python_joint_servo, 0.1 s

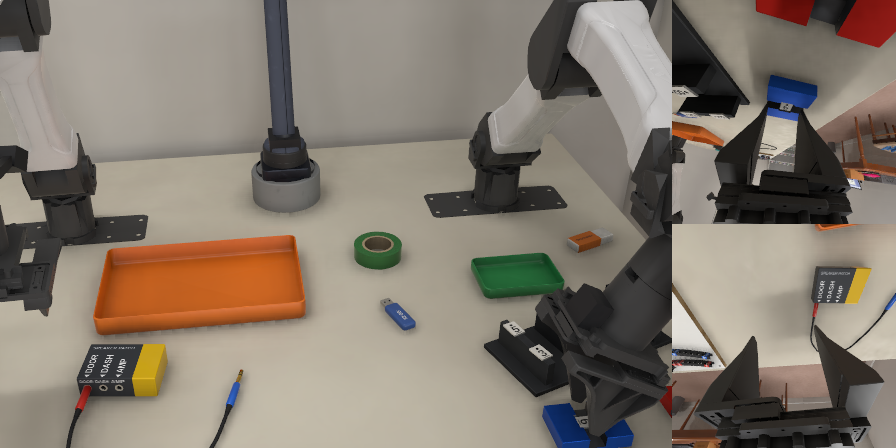R joints 2 24 76 79 91 -2, 399 -295 121, 2 -3 -100, -8 100 -3, 75. L joints 0 46 62 74 61 -89, 513 252 27, -3 -48 -87, 100 1 -4, 40. Camera 1037 -56 568, -85 11 -51, 13 99 -1
right.servo_j([0.035, 0.413, 1.321, 1.384, 1.597, -0.042])
right.gripper.move(0.075)
left.servo_j([0.008, 0.802, 1.076, 1.294, 1.065, -1.555])
left.gripper.move(0.040)

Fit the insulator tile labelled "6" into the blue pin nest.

left.servo_j([0.008, 0.797, 1.009, 1.352, 1.065, -1.555])
